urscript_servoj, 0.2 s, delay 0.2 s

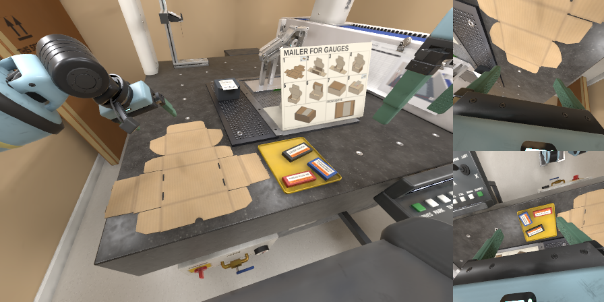R joints 35 124 24 117 133 -97 35, 345 -367 270, 0 0 -100, 0 100 0, 110. L joints 124 32 -79 96 75 -74 65, 629 93 143, 49 -27 -83, 6 96 -28, 110. Torso joints 358. Base. Head -14 46. Camera 209 -20 397, 68 -17 -72, -25 -97 0
servoj([0.6149, 2.1555, 0.4130, 2.0355, 2.3170, -1.6890, 0.6137]) # right
rq_move(0) # right
servoj([2.1581, 0.5658, -1.3774, 1.6692, 1.3034, -1.2968, 1.1424]) # left
rq_move(0) # left
set_torso([0.358])
set_base([0.000, 0.000, 0.0000])
set_head([-0.2510, 0.7988])

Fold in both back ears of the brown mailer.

servoj([2.1815, 0.5626, -1.3402, 1.5261, 1.5603, -1.5017, 1.0189]) # left
set_head([-0.2536, 0.7973])
